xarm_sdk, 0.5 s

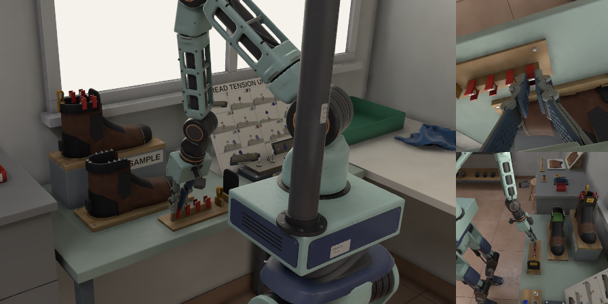R 459 66 59, 38 0 -92, -3 100 -1, 11. Base. Camera -682 748 757, 74 -55 -38, -58 -81 3
arm.set_servo_cartesian([459.3, 65.7, 58.6, -179.4, 22.5, -177.8])
arm.set_gripper_position(69)
base.move(0.0, 0.0, 0.0)

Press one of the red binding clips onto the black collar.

arm.set_servo_cartesian([473.2, 76.2, 126.0, -179.4, 22.5, -177.8])
arm.set_gripper_position(0)
base.move(-0.2, -0.2, 0.0)
